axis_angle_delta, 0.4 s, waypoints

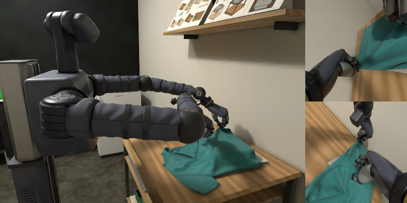R 599 47 898, 5 2 -100, 93 36 5, 26, tips 14 26 125, 21 67 125, 4 67 125, -13 69 122, -28 71 110. L 774 148 885, 29 8 -95, -60 79 -12, 0, tips 14 -44 124, 22 -53 127, 3 -44 123, -13 -47 122, -28 -49 109. Base. Camera 204 -758 1300, 19 95 -26, 98 -20 -1

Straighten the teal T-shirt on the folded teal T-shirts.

right position: 0.1 0.5 -2.7; rotation: -0.19 -0.05 -0.98 4.1; gripper: 2.6; thumb: 0.0 0.0 0.0; index: 0.0 0.0 0.0; middle: 0.0 0.1 0.0; ring: 0.0 0.0 0.0; little: 0.0 0.0 0.0
left position: 0.0 0.0 0.0; thumb: 0.7 -3.8 -2.3; index: -0.4 2.7 -1.3; middle: 0.2 0.5 -0.3; ring: 0.0 0.0 0.0; little: 0.0 0.0 0.0
base: 0.0 0.0 0.0
